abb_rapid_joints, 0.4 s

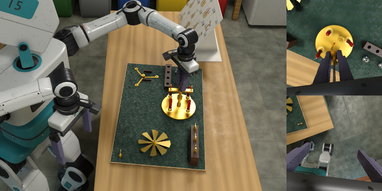R joints 153 32 -122 89 -40 99 -134, 398 -188 1197, 0 0 -100, 0 -100 0, 128. L joints 112 53 -104 76 -78 96 -100, 521 384 1004, 0 0 -100, -85 53 0, 17. Torso joints 331. Base. Camera 888 -716 2137, -31 62 -72, 88 47 2
T_ROB_R: MoveAbsJ [152.7,31.8,-122.4,89.1,-40.2,99.2,-133.9], vmax, fine, tool0;
T_ROB_R: g_MoveTo 128.0;
T_ROB_L: MoveAbsJ [112.0,53.4,-104.4,76.5,-78.1,96.3,-100.1], vmax, fine, tool0;
T_ROB_L: g_MoveTo 16.9;
Set_torso [330.7];
Set_base [0.0,0.0,0.0];

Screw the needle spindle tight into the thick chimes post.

T_ROB_R: MoveAbsJ [152.7,31.8,-122.4,89.2,-40.3,99.1,-133.9], vmax, fine, tool0;
T_ROB_L: MoveAbsJ [109.6,53.5,-100.9,76.1,-79.8,97.7,-153.3], vmax, fine, tool0;
T_ROB_L: g_MoveTo 0.0;
